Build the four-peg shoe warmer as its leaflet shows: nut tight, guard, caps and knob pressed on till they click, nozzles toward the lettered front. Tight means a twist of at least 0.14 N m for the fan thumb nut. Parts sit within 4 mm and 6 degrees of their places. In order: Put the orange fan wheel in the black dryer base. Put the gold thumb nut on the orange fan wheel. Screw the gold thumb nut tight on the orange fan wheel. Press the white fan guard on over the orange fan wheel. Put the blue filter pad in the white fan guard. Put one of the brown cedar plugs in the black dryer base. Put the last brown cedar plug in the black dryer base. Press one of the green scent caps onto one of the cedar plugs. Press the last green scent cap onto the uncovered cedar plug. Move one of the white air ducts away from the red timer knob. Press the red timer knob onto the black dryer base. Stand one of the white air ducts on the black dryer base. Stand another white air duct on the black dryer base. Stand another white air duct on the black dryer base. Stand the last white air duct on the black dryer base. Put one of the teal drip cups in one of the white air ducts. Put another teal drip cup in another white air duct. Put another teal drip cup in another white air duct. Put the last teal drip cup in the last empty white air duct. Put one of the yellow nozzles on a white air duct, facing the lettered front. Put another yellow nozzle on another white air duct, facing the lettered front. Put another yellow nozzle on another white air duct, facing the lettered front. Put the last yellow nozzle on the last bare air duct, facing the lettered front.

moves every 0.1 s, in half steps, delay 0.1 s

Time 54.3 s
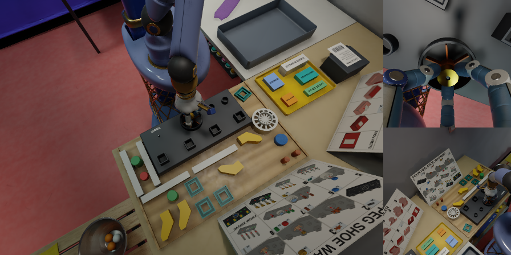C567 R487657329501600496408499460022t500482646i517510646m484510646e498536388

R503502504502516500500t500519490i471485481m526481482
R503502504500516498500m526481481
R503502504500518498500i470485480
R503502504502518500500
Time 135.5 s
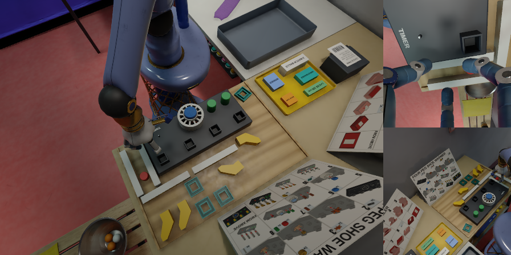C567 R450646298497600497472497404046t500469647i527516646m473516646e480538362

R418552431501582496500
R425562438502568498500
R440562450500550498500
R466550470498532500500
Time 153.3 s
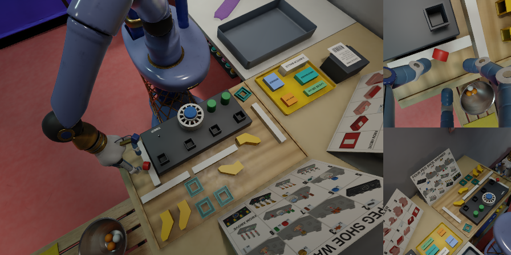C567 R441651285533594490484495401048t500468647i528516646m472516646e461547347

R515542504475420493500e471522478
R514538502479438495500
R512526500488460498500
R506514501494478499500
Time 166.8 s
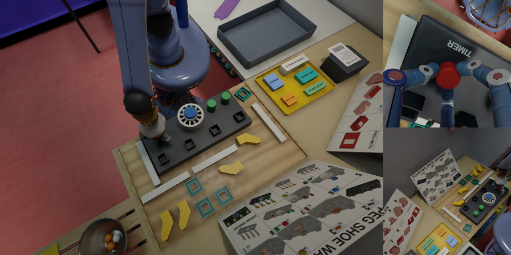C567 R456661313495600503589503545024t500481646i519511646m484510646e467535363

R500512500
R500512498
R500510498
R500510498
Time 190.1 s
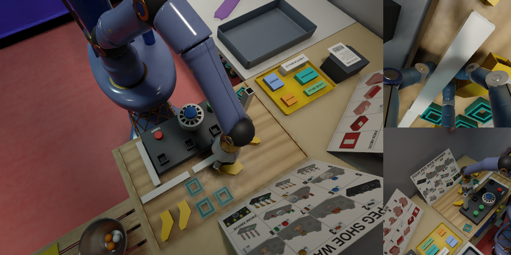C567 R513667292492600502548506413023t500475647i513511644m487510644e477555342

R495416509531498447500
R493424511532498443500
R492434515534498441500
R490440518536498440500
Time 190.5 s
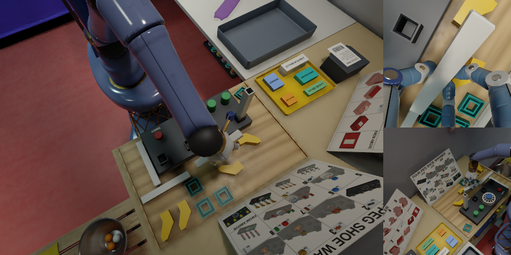C567 R513649295528593523551506414023t500475647i513510644m487510644e458545337

R490442518534498441500
R491442521534500441500
R488442528534500441500
R487444538532500443500
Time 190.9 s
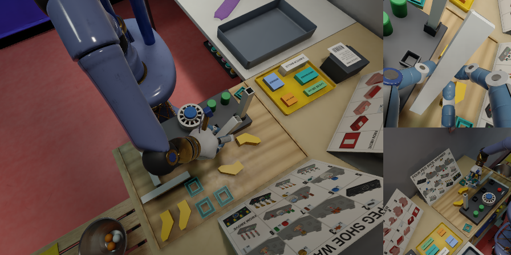C567 R513636300562565543553505416023t500475647i513510644m487510644e443544330

R486452546529500447500
R485478551524500458500
R485504551520500467500
R489522536515500476500
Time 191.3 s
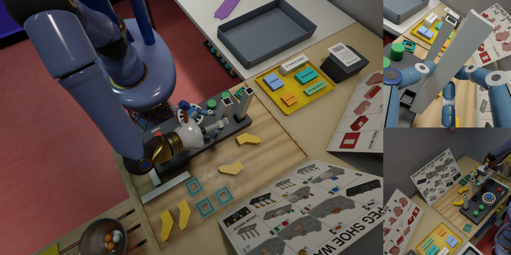C567 R510626309580529552554502416023t500475647i513510644m487510644e435546325

R495526519510500484500
R499518506
hold
hold
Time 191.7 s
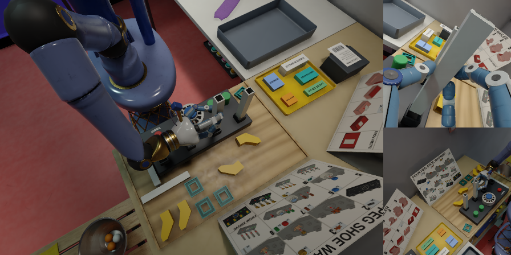C567 R509630315583515553554502416023t500475647i513510644m487510644e433551319

hold
hold
R500504498500498500500
R499508496
R499510496
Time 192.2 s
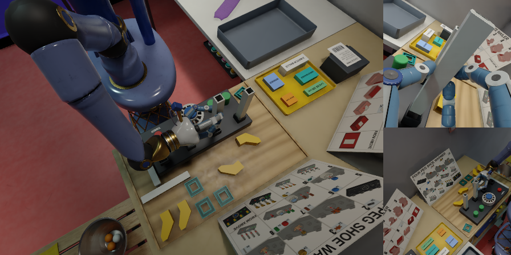C567 R509630315583515554554502416023t500475647i513510644m487510644e433551318

R500510498500498502500
R500510500
R500510500500500500500
R500512500
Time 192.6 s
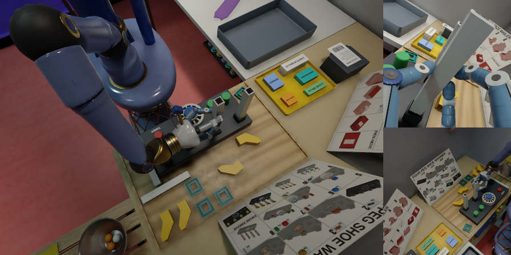C567 R509633314582516555555502417023t500475647i513510644m487510644e434554316

R500512500
R500510500
R500510500
R500510498
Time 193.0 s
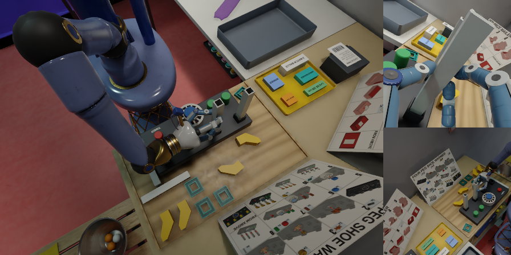C567 R509635314582515555555502417023t500475647i513510644m487510644e434555315

R500512498e508506497
R500512500
R500510500
R500510500
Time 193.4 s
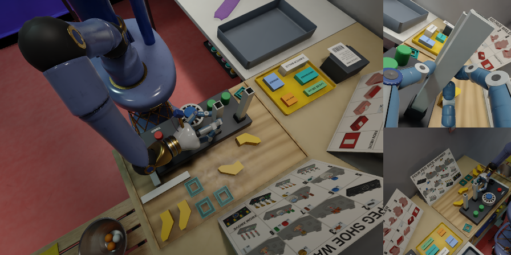C567 R509638314582516555555502417023t500475647i513510644m487510644e435557314

R500512500
R500512500
R498510500
R498510500
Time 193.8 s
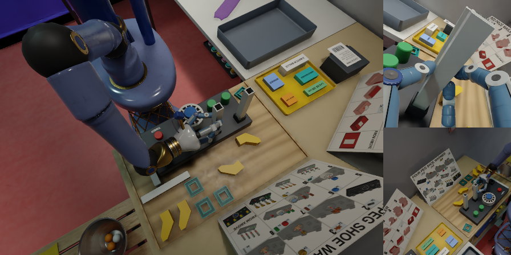C567 R509640314582515555555502417023t500475647i513510644m487510644e435559313

R500508500
hold
R500500500
hold
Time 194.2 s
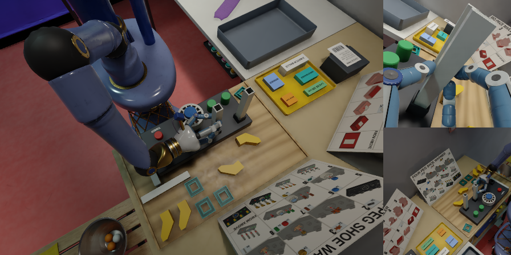C567 R509641314582515555555502417022t500475647i513510644m489510643e436559312

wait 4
Ri497495498m502495498
Rt500507497i500497499m499497499
Rt500501499i507501501m492501502
Rt500495500i513504503m486504503
Rt500494500i514505503m485505503
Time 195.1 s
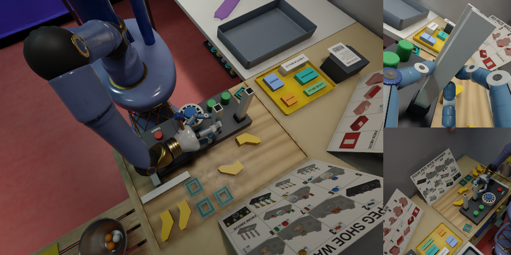C567 R509641314582516555555502417027t500474647i515512644m485512644e435559312

Rt500495500i511504502m488504502
Rt500498500i504502501m495502501
Rm499501500
Rm501500500
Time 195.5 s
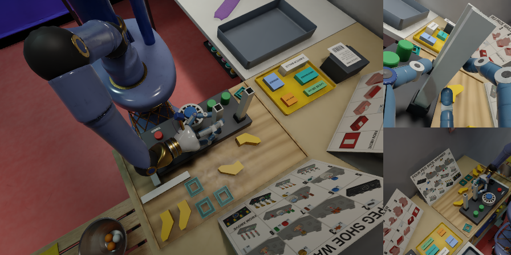C567 R509641314582516555555502417047t500469647i527516647m472516647e435559312

hold
R498498498
R491498493498500502500
R480496487497500506500
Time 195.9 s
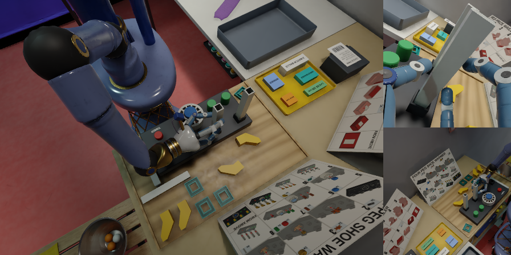C567 R508641313582516555555502417047t500469647i527516647m473516647e435559312

R459498469492500515500
R443502451485500526500
R435508440477500540500i500500499
R437512438471498551500
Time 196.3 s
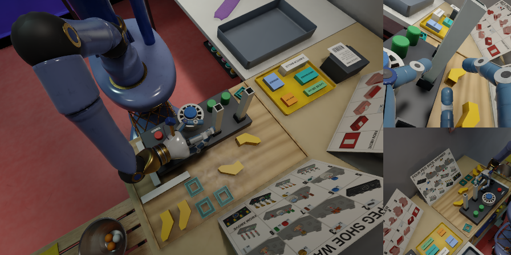C567 R497642304577537552555504416047t500469647i527516647m473516647e433553317

R445512441469498555500
R454512446468500557500
R459514449466500559500
R461514455468500557500
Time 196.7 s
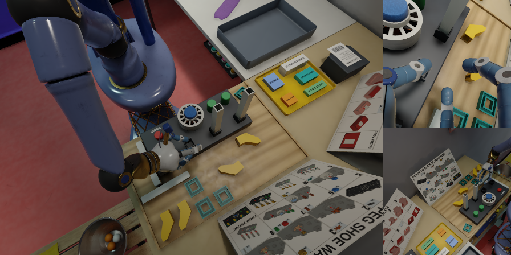C567 R486646293557571541553506416047t500469647i527516646m473516647e436546324

R461516453468500557500
R461520449466500557500
R460528443466500557500
R459540439466502557500e568516513
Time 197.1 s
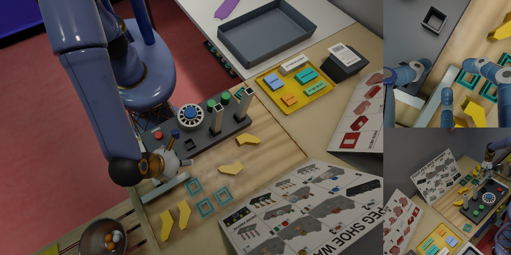C567 R475652280517597518551507414047t500469647i527516646m473516647e447543333

R463554438469502551500e573530500
R470564448475500540500e567542489
R483556464482500527500
R494542485488500518500
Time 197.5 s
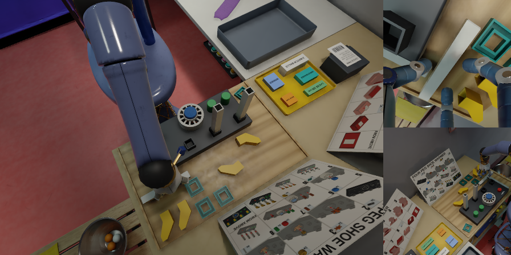C567 R468663269490599502549507413047t500469647i527516646m473516647e457549331

R499522496
hold
hold
hold
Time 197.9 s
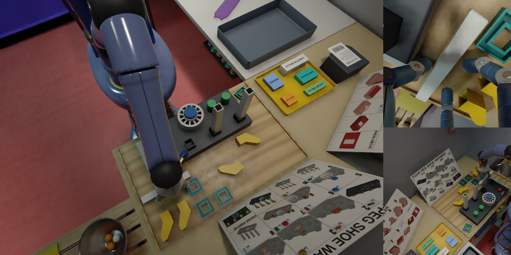C567 R467667267485599499548506413047t500469647i527516646m473516647e462553331

R500506500
R500514498500500502500
R500524498
R500530500
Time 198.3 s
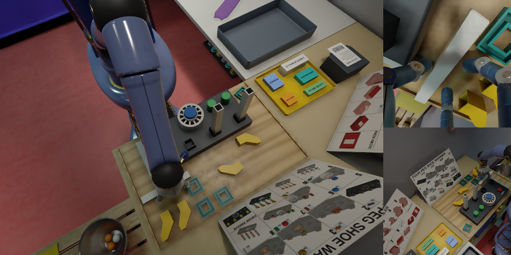C567 R467669267484599499548506413047t500469647i527516646m473516647e463553330

R500526500
R500518500
R500508502
hold
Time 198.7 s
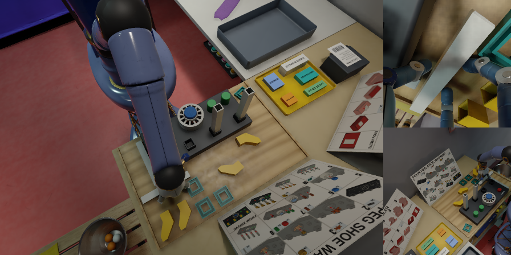C567 R467674267484599499548507413047t500469647i527516646m473516647e464556328

R500500500
Rt500503500i498499500m503498500
Rt500508500i493496500m507496500
Rt500512500i490494500m511494500
Rt500507500i491495500m505497500
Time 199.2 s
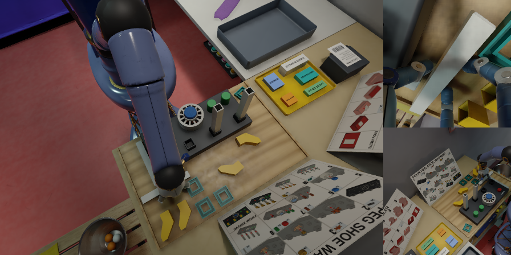C567 R467674267484599499548507413040t500472647i525514646m476514647e464557328

Rt500499499i496497500m500500499
Rt500502499m501498499
Rt500507498i496496498m507495498
Rt500511497i492494496m511493496
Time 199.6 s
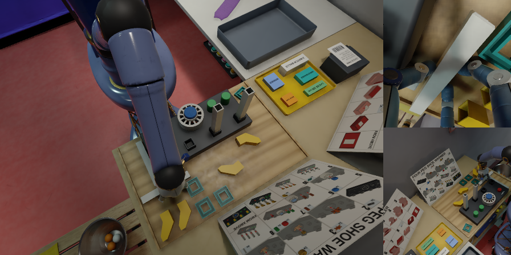C567 R467674267484599499548507413031t500475647i519512647m480512647e464557328

Rt500513495i489492494m512492494
Rm508492496
Ri495493496m504492497
Ri497492498m502492498
hold
R500496500
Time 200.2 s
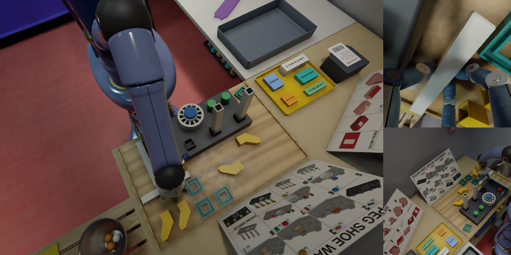C567 R467674267484599499548507413022t500476647i513511645m488511645e464557328

R500484500501500496500i498491498m501491498
R500468502505500491500
R507442509511500480500
R516418516518500469500
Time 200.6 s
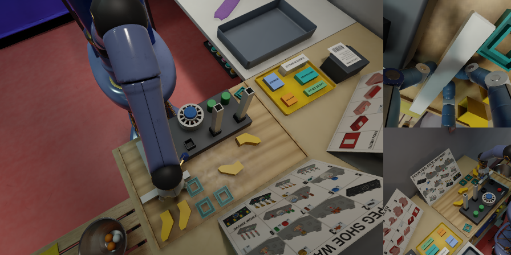C567 R468670267487599500548506413023t500476647i513511645m487510645e462554328

R522410525524498458500t500513495i499491498m501491498
R522412529531498447500
R518422530534498443500
R516430528536498440500i500491498m500491498
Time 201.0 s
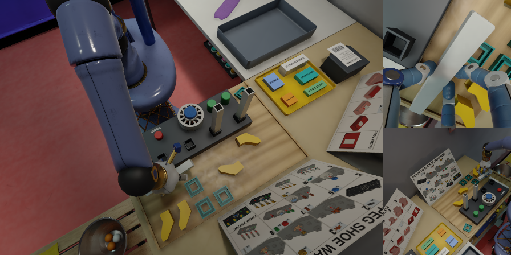C567 R473653273516597517551506414023t500476647i514510645m487510645e447546329

R514438530536498440500
R512442531534500439500
R511442535534500439500
R512444541534500441500
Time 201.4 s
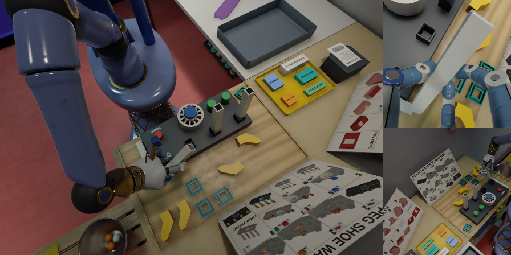C567 R478638280554575539553505416023t500475647i514510645m487510645e434546324

R517446550534500443500
R518452560531500445500
R519480566526500454500t500514494i500492498m499491498
R519508562520498467500
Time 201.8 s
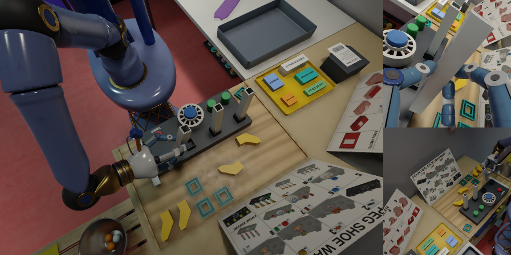C567 R482626291578537551554503416023t500475647i514510645m487510645e425549321

R512524543515498478500
R505526522510500484500
R501518506
R500506502
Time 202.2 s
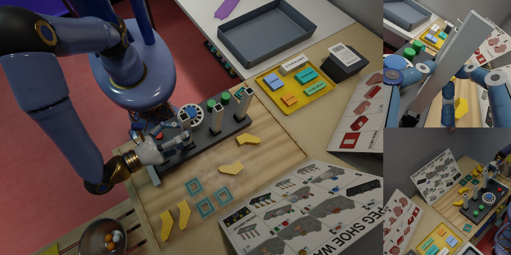C567 R485628301582516554555502416023t500475647i514510645m487510645e423553316

hold
hold
R500500500
R500504500
R500508498500502498500
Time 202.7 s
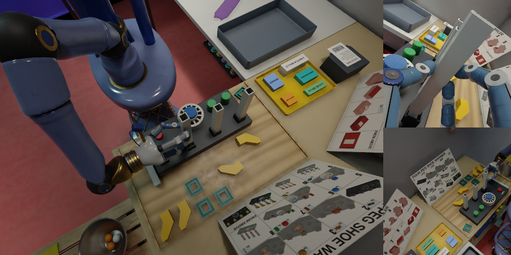C567 R485629301582515555555502416023t500475647i514510645m487510645e423554315

R499510496
R500512498
R500512500
R500510500498502500500
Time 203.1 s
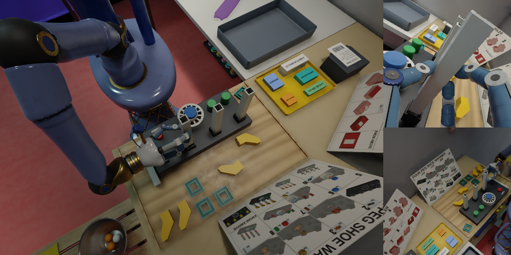C567 R485632301583514554554501416023t500475647i514510645m487510645e422556313

R500510500
R500510500
R500512500e507508493
R500512500
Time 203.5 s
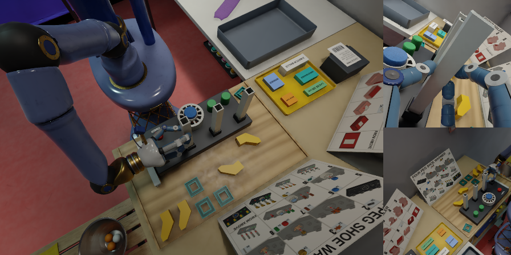C567 R485634301584515553554501416023t500475647i514510645m487510645e422557313

R500510500
R500510500
R500512500
R500512500
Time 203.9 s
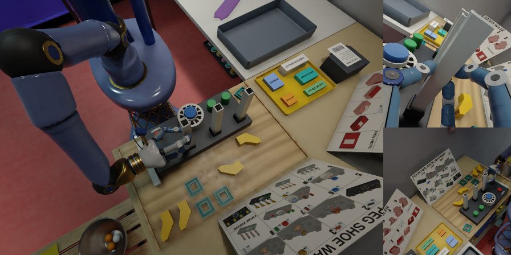C567 R485637301583515553554501416023t500475647i514510645m487510645e423559312

R500510500
R500510500
R500512500
R500512500
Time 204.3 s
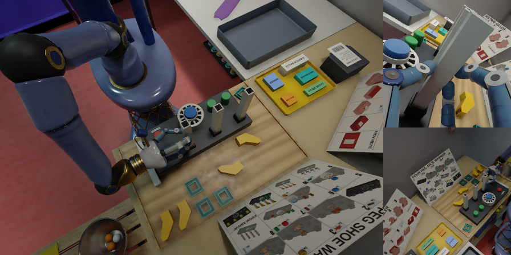C567 R485639301583515553554501416023t500475647i514510645m487510645e423560310

R500510500
R498508500
R500500500
hold
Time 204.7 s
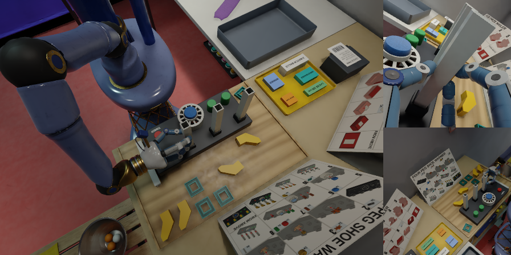C567 R485641301583514553554501416023t500475647i515510645m488510645e423562309

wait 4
Rt500512495i498495498m499494499
Rt500505499i500497500m500497500
Rt500499500i501500500m499500500
R498500498t500499500m499500500
Rt500499500i502501500m498501500
R500500500t500499499i503501500m497501500
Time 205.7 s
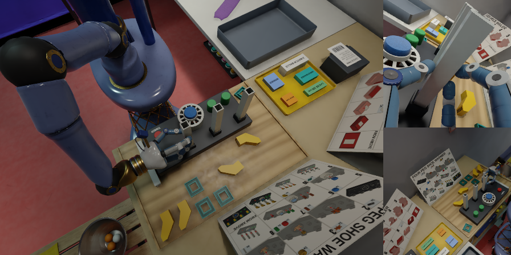C567 R485641301583515553554501416026t500473648i515511645m487511645e423561309

Rt500496499i506502500m494502500
Rt500493499i509504501m490504501
Rt500496499i508503501m490504501
Rt500499500i506502501
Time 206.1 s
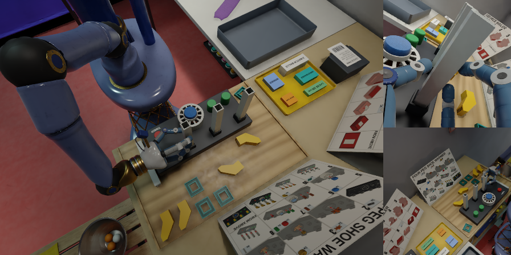C567 R485641301583515553554501416042t500467647i523515646m477515646e423562309

Rt500502500m496501501
hold
Ri501500500
R489498493503504504500
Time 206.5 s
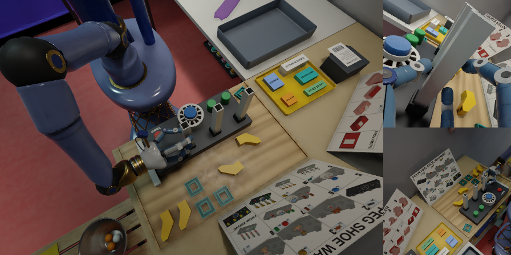C567 R485641301583515553554501416045t500469647i526515646m474516647e423562309

R476496485503508510500
R460498473507520523500
R446502461511532539500t500499500i501501500m499500500
R446508459517538550500
